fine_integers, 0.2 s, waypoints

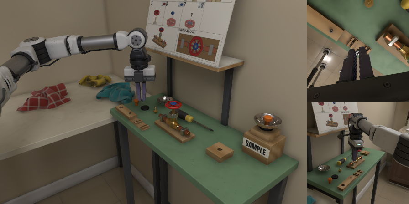R 757 -32 108, 0 0 -100, 60 -80 1, 7. Camera 161 -648 485, 66 62 -42, 67 -74 -4
75669,-3229,10819,29770,9886,27,695

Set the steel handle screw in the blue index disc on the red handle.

76574,-12731,14506,29616,10087,-36,0
